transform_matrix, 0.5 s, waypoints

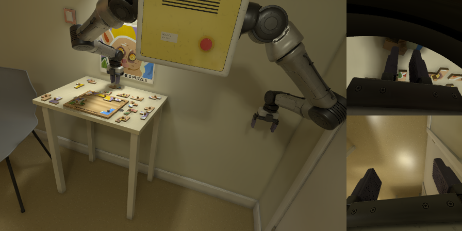R 326 -442 807, 0 0 -100, 0 -100 0, 94. L 497 494 810, 0 -1 -100, -5 -100 1, 22. Base. Camera -719 -86 1340, 87 11 -49, 21 -97 14
right matrix: 1.000 0.001 0.001 0.326 0.001 -1.000 -0.002 -0.442 0.001 0.002 -1.000 0.807; gripper: 0.094
left matrix: 0.999 -0.055 -0.001 0.497 -0.055 -0.998 -0.006 0.494 -0.001 0.006 -1.000 0.810; gripper: 0.022
base: 0.000 0.000 0.000

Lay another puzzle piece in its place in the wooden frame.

right matrix: 1.000 0.001 0.001 0.325 0.001 -1.000 -0.001 -0.442 0.001 0.001 -1.000 0.807
left matrix: 0.998 -0.059 0.000 0.499 -0.059 -0.998 -0.002 0.495 0.000 0.002 -1.000 0.806
